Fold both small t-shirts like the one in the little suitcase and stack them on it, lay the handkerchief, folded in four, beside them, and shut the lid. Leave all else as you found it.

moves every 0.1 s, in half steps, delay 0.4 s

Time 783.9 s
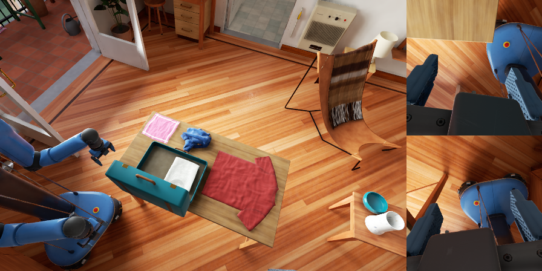C558 R387781281500600500451500413094e308731273 L373781382500600500451500413094e300747359

hold
R495496493498500499500 L501498508501492498500
R490494481498498496500 L500494521501478496500
R485492474500496494500 L500492531501470493500
R482490472498496496500 L499492533502468494500
R484490473497498495500 L499490533502468494500
R484492473497498495500 L501490533504468493500
R485490471497498495500 L501492533504468493500
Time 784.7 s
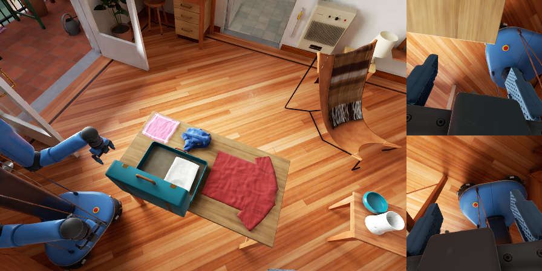C558 R385780278502600499452500412094e306732272 L373780385502600501461501408094e300747359

R486490473497496495500 L501492533502468494500
R485492474497496495500 L501492533502468494500
R484492473498498496500 L500492534504468493500
R484490473498498496500 L500492534502470491500
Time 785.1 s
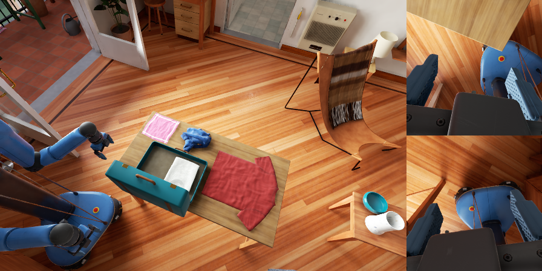C558 R381778272506600497454501411094e300735270 L373778393507600504485505401094e301748359

R485490474497498495500 L499492533501470493500
R484490473497496495500 L500492534502468494500
R484490473497496495500 L500492534502468494500
R485490474498498493500 L500492531502468494500
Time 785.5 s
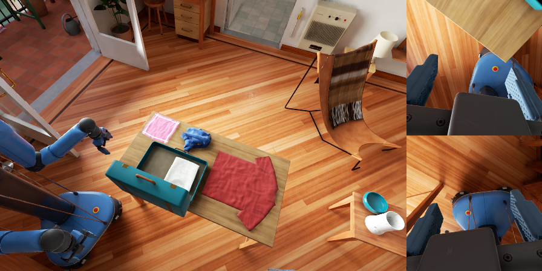C558 R378776266510599496456501410094e295738268 L373777400511599507511506401094e302748358

R485492474498498493500 L500492531502468494500
R484492473498496496500 L500492534502468494500
R484490473498496496500 L500490534504468493500
R486490473497498495500 L499490533504470493500
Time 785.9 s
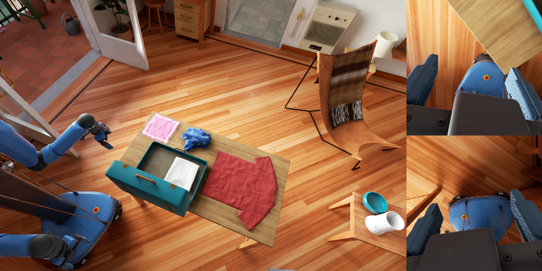C558 R374774260515599494459501409094e291740266 L373775408514598511535506406094e304748359

R485492474497498495500 L499492533502470494500
R484490473497498495500 L499492533502468494500
R484490473497498495500 L500492534502468494500
R485490474497496495500 L500492534502468494500
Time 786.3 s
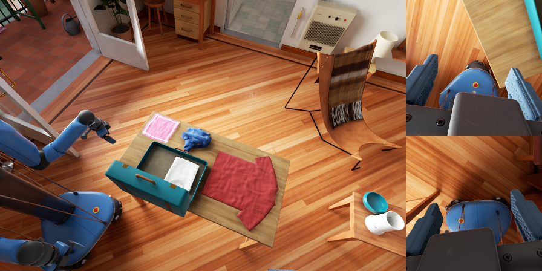C558 R371772254519598493461501408094e286742265 L373773415515597517557505418094e306748360

R485490474498496496500 L499492533504468493500
R484492473498498496500 L499490533502468491500
R485490471497498495500 L499490533501470493500
R486490473497498495500 L499492533502470494500
